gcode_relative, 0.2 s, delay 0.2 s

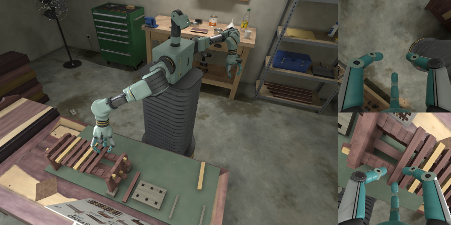R 28 -712 184, 3 -24 -97, -98 -18 1, 41, tips 0 -29 146, 24 15 146, -24 14 146. L 386 239 273, 25 -5 -97, -14 -99 2, 59, tips 0 37 146, 33 -19 147, -33 -19 147. Base. Camera 600 -1051 969, -37 64 -67, 85 52 3

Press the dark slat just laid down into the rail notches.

T1 G91 G1 X0.9 Y0.2 Z-9.4 A-1.0 B-0.4 C0.5 S41.7
T2 G91 G1 X0.0 Y0.0 Z0.0 A0.0 B0.0 C0.0 S59.7
